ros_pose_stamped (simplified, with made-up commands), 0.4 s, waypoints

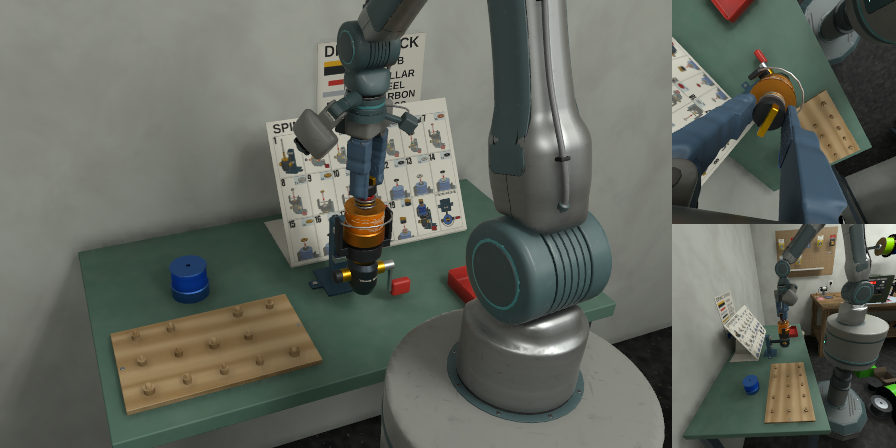R 405 179 272, 1 1 -100, -84 54 0, 36. Base. Camera -631 266 836, 85 -4 -52, -3 -100 2
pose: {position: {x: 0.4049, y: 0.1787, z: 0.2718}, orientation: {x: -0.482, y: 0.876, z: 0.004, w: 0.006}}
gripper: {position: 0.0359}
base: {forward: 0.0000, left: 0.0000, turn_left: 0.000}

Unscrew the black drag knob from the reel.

pose: {position: {x: 0.4035, y: 0.1618, z: 0.2726}, orientation: {x: -0.827, y: 0.562, z: -0.001, w: 0.002}}
gripper: {position: 0.0273}
base: {forward: 0.0002, left: -0.0002, turn_left: 0.000}
